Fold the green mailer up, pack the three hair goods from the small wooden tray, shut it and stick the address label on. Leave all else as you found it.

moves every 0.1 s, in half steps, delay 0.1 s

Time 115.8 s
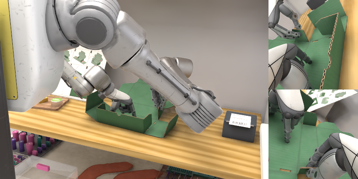C518 R531616552508599509436498577000t517538633i524549632m508557636r489566631e547574444 L491628545498599514404502471072t509511633i516391635m507453580r489457571e393532533

Rt504539479m497480488
Rt504539479
R501502497t504539479
R498504490501500497500t504539479
R491508480507496491500t504539480
R485512470514494481500t504539480e491524454 Lt503483504
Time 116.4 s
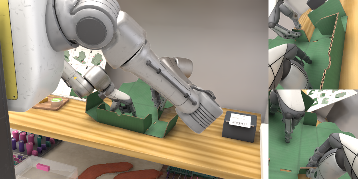C518 R531616552508599510436498577000t517538633i524549632m507557636r489565631e547574443 L491628545498599514404503471072t509511633i516391635m507453580r489457571e393532533

R480516465520494476500t504539479i497487492
R476522465523494473500t504539479r499494498
R475528467525494472500t504539479i497486492r499495499
R475532472525494472500t504539479
R476534475524494474500t503539480
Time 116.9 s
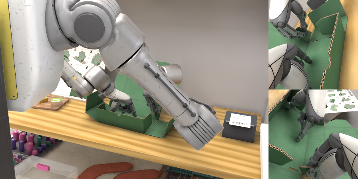C518 R527617546527592530430497571000t517539633i523550632m507556635r489561630e544581430 L491628545498599514404502471072t509511633i517391635m507453580r489457571e393532533

R480534480523496477500t503539479i497484491
R483532486518496481500t503539480
R487526495509498490500t503539479i497483490m499484491
R489520500t503538479m499485492r500498500
Rt503538479
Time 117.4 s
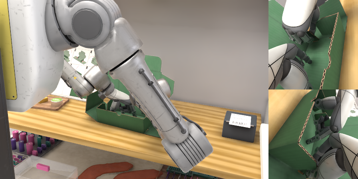C518 R522622542541578547426498567000t517539633i524551633m506553634r488558629e535589419 L491628545498599514404502471072t509511633i517391635m507453580r489457571e393532533

Rt502538480m500486493
Rt502538480i497481489m500487493r500498499
Rt502538480
R503510503t501534484i497483491m500488494r500499500
R504512505t500529487i498486493m500489495r500501501
R506516508t499526489i498487493m500491495
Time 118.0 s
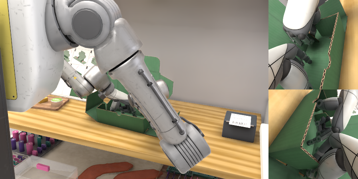C518 R521623542541578547426498567000t517539633i523552633m506553634r488555629e535590419 L491628545498599514404502471072t509510633i517391635m507453580r489457571e393532533

R507518512t498524490i498489494m498491496
R508520514t498522491m498492496
R511524515t502524491i498491496m498494498
R513524516t502522491i498491496
Rt502521492
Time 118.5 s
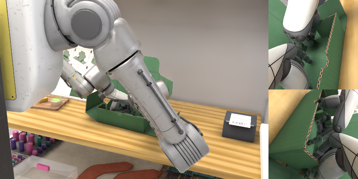C518 R521624544541579547426498568000t517540633i524554634m506553635r488556630e534590420 L490628545497599514404502470072t509509633i517390635m507453580r489457571e394531533

Rt502519492m500493496 Lt502485503
Rt501518493
Rt501518493
Rt501517494 Li500512503
Rt501517494i499488495
Rt501517494
Rt501517493 Lt502486503
Rt501517493
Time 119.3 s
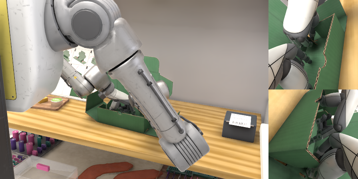C518 R522624544540579547426498567000t517542632i524556635m506554635r488556630e535590421 L490628545497599514404502470072t509510633i516390635m507453580r489457571e394531533

Rt501517493
Rt501517494
Rt502517494
Rt502517494
Rt502518493
Rt502518493m499493497 Lt502486503
Rt502518493
Rt502518493 Lt502487503
Rt502518493
Rt502517493
Rt502517493
Rt502517493 Lt502488503
Rt502517493
Rt502517493i497487494 Lt502489503
Rt502517493
Rt502517493 Lt501490502
